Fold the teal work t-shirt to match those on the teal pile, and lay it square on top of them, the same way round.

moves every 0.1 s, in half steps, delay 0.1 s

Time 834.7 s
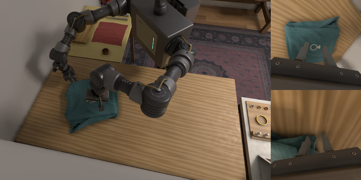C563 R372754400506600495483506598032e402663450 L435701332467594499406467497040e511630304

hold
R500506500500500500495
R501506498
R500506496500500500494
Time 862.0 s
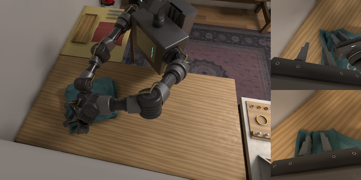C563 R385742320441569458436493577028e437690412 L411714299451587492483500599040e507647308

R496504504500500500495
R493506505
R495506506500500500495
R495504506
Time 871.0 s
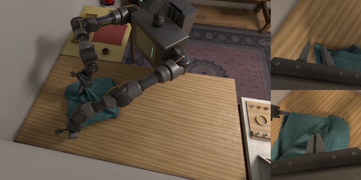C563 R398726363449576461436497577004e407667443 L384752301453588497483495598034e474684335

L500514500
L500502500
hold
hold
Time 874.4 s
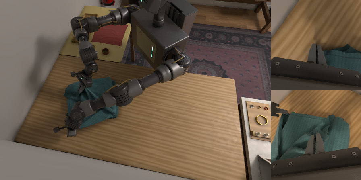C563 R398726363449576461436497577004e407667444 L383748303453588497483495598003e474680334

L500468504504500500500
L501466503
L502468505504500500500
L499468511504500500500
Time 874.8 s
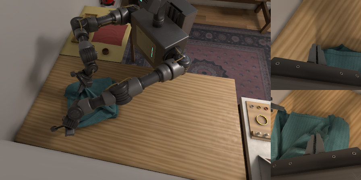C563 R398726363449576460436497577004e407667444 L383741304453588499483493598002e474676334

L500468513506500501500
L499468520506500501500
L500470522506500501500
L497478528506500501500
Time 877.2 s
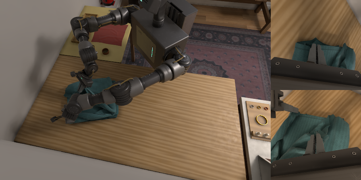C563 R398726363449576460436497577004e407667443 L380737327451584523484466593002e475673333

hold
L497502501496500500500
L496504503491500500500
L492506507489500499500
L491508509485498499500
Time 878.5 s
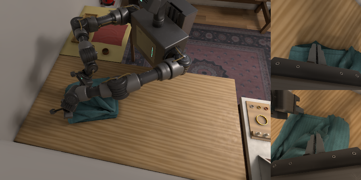C563 R398726363449576460436497577004e407667443 L376740331452588504484486598002e471673341

L499506502
L499504502498500499500
hold
hold
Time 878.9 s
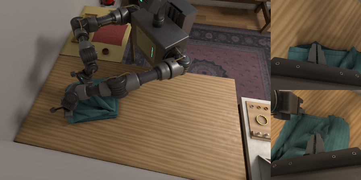C563 R398726363449576460436497577004e407667443 L375741331453588502484489598002e470673342

hold
L504500502500500500512
L504500504
L505500507501498503500
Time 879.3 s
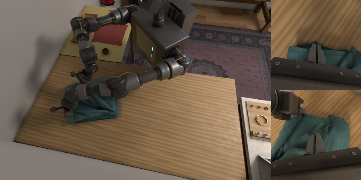C563 R398726363449576460436497577004e407667443 L376741332453588501484490598003e470673342

L504500509
L504500511502500501500
L502500519503500499500
L502502523504500500500
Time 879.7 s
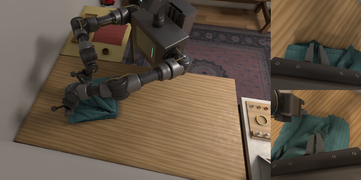C563 R398726363449576461436497577004e407667444 L376741333452588502483489598014e472672339

L500502527506500501500
L498504526508500502500
L496504527509500500500
L496502525509500500500
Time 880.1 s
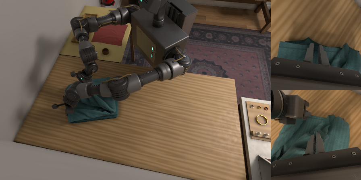C563 R398726363449576461436497577004e407667444 L376741339451587506483484597014e472671339

L495498524509502500500
L496486516508502502500
L499472506506500501500
L505452489
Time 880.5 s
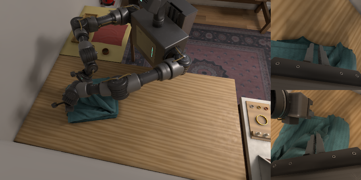C563 R398726363449576460436497577004e407667443 L375740343451587511484479596014e472672340

L512438472500500500506
L526430448496500500500
L540432428489500499516
L554440415484500501500
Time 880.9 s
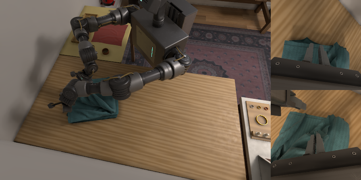C563 R398726363449576460436497577004e407667444 L379727336451587510483480597023e475664336

L562450412481500502515
L569460411482500500500
L571468412485500499516
L570478414487500500500
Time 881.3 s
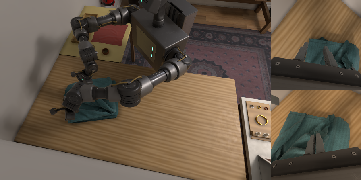C563 R398726363449576460436497577004e407667444 L391717318451587499483492598051e486654323

L564488420488500501511
L555496434491498500500
L546498447494500499500
L532500467
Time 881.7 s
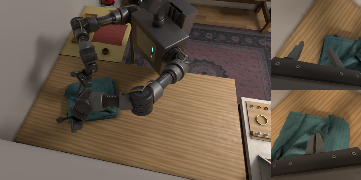C563 R398726363449576461436497577004e407667444 L404714303450586492483499599069e499650312

L519502480
L506502492
hold
hold
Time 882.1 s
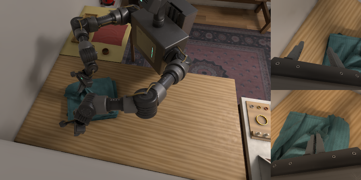C563 R398726363449576461436497577004e407667444 L407714299451587492483500599069e503650309

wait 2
R499498497
R497494492e506478496
R496490487499500502500e510470494
R496486487e513466493 L502502501
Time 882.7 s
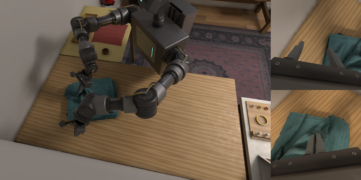C563 R397725363449576461436497577004e408666443 L407714299451587492483500599069e503650309

R496484482e513470493
R493484479497500501500e513470491
R488484474e518464487
R489486472498500504500e521462484
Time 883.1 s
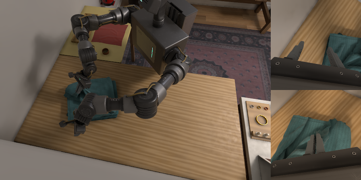C563 R397722359448576460436497577004e410660441 L407714299451587492483500599069e503650309

R487486467e526464479
R487490464498500504500e524476479
R486494462498500504500e521492477
R486496462497500505500
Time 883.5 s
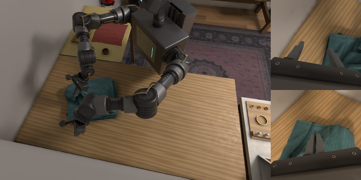C563 R394719352446574460436496577004e415655437 L407714299451587492483500599069e503650309

R486498462
R486500462498500504500
R486502462498498504500
R486506462
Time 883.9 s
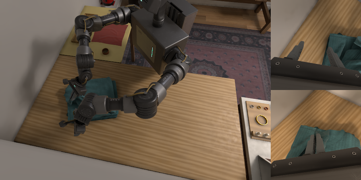C563 R391718346445572459437495577004e418656432 L407714299451587492483500599069e503650309

R485510463499500502500
R487516464499500502500
R489520463498500504500
R488524465
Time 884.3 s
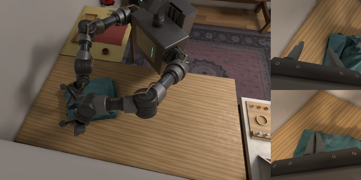C563 R388719338444571458436495577004e423660426 L407714299451587492483500599069e503650309

R487524467
R487526469499500502500
R488526470
R488528470498500504500
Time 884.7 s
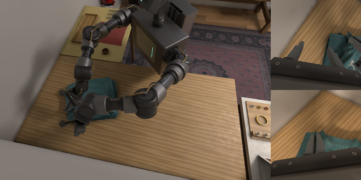C563 R385724330443570458436494577004e428665419 L407714299451587492483500599069e503650309

R491530473
R492530476
R494528481
R497526483
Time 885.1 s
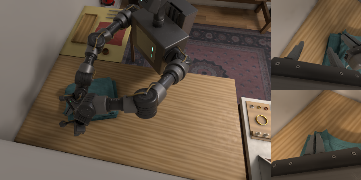C563 R384730324442569457436494577004e434672414 L407714299451587492483500599069e503650309

R499524484
R499522488e520530487
R501516489e508526493
R500516496e499520497
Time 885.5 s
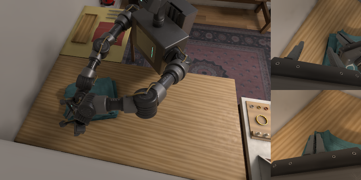C563 R383734321442569457436494577004e440679410 L407714299451587492483500599069e503650309

R498510499
hold
hold
hold
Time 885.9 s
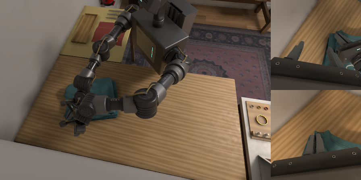C563 R383736321442569457436494577004e440682410 L407714299451587492483500599069e503650309

hold
hold
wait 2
R504510497 L504496502
R506518496e500508500 L509488504
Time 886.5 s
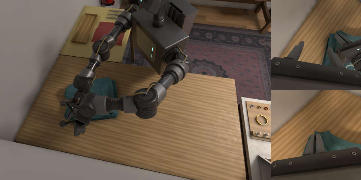C563 R383736321442569457436494577004e440682410 L407714299451587492483500599069e503650309

R505522498e498510504 L516476508
R500518500500500500500e496508503 L521468511499498497500
R501512498e501506503 L527460513
R504506497500500500513 L530454512
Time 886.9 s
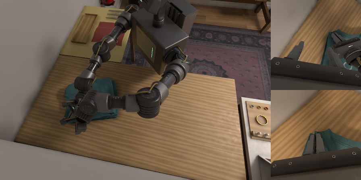C563 R384740320442569457436494577004e440685410 L410709301451587491483500598069e506647309

R504502496498500499500 L531454513501500498500
R507500490496498498500 L530456512502500496500
R507500490495500497500e490500506 L525462512
R506500492495500497500 L519470512
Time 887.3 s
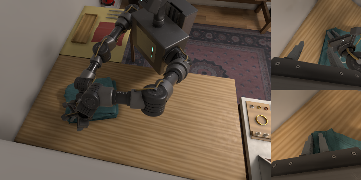C563 R385740319443569456436495577018e440686410 L416699303453588492483500598069e511641309

R507500490495498497500 L513478509
R512500486494496499500 L511488505
R513500482493496496500 L506496501501502498500
R513500482492494494500
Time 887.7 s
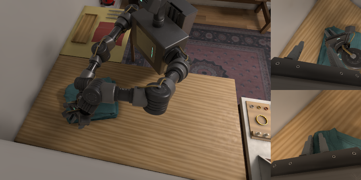C563 R387739317444568453435499576018e438686411 L419695305453588492483500598069e513638309

R513500482494494495500
R512500486496494496500
R511490487
R507476495
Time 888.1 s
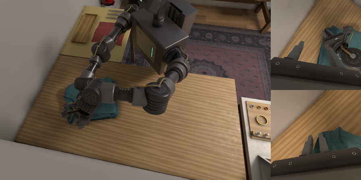C563 R390739313449568448432505573017e439687411 L419695305454588492483500599069e513638309

R512462508501500498500
R516452526504500496512
R516442548506502492500
R516438566510504489525
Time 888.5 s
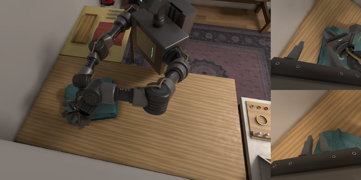C563 R392731316450570449432505573027e435682413 L419695305454588492483500599069e513638309

R513440582511502487500 L502500501
R513448591514500485516
R507458597515502483500
R505466597518504482512e468442542
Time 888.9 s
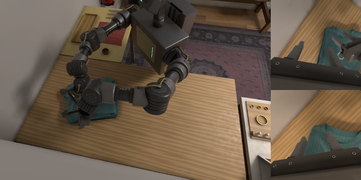C563 R395720330455576454433505574058e423674422 L419695305453588492483500599069e513637309

R502474590520504483500e477430542
R500478585520504483500e484422537
R499486573519504485500e493428532
R497490561518502487500e500438522
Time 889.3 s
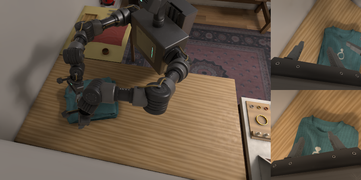C563 R395713349464587466436503577070e417663431 L419695305453588492483500599069e513637309

R497496541514500489500e505456512
R497498523508500493500e505468507
R499502511
R500502504503500499500
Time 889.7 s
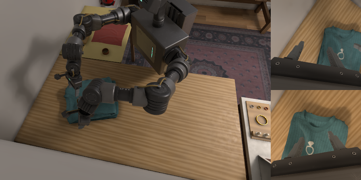C563 R394712356469591473436501577070e417655434 L419695305454588492483500599069e513637309

hold
hold
R504500506500498500500 L509504504
R506498514498494499500e488488521 L521506508498500499495
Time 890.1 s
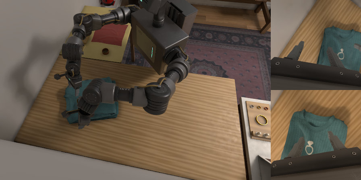C563 R394712357469591474436501577070e417654434 L419695305454588492483500599069e513637309

R509496522498492499500e483478534 L531510513
R513496529498490499500e482470540 L538512517501500498493
R516496535497488501500e480466548 L548516520
R518496540498486499500e479468555 L554520522501500498495
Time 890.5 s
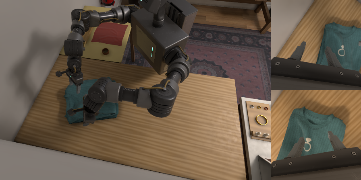C563 R396711361471591471432502573070e414651440 L426696308454588492483500599059e518637306

R519494547498484499500e480466562 L561526526500500496500e544494484
R521494553498482499500e480464568 L565528530500500496494
R523494556497482501500e482462572 L567532531500500496500
R526494555496482500500e487462572 L566536533500500496495
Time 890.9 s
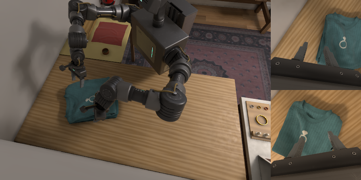C563 R400710371474591466424502565070e409646452 L438701313456589492483501599048e526638303

R525494553496482498500 L563538531
R522492554496482498500 L558540531502500496494
R522492554497482501500 L555542532502500496500
R522494555496482503500 L555544534501500494495
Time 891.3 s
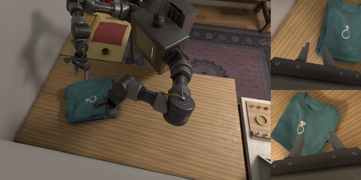C563 R405708382479589461416504555070e405641466 L450708319458590492483501599037e533640299

R522494554495482502500 L556548537
R524494555496482500500 L555552538501500494495
R524494555496482500500 L553556537
R522494554496482503500 L549560536503500495494e500510496
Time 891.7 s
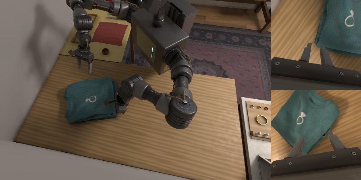C563 R410706393483588455410504543070e402642479 L461718327461592492483501598027e536643297

R522494554496484503500 L542564532
R523492552495484502500 L535566529500500496495
R523492552495484502500 L526568524
R522494554495484502500 L519570521
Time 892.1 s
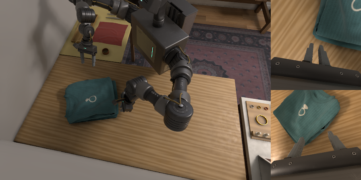C563 R414704403486586450406504533070e401643492 L469730333463593493483501598016e534648295

R522496551495484502500 L513568515
R519496543496486503500 L510562512
R516496535496488503500e510496547 L505554507e486528497
R514496529496490503500 L504550504e488524496
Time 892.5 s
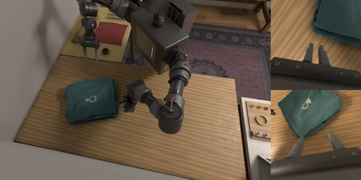C563 R418703413490584446403503523070e401645505 L472743336463593493483501598016e528656294

R512498526 L504540502e492518498
R508500520497496501500 L503532504
L499518502
R501502503500498500500
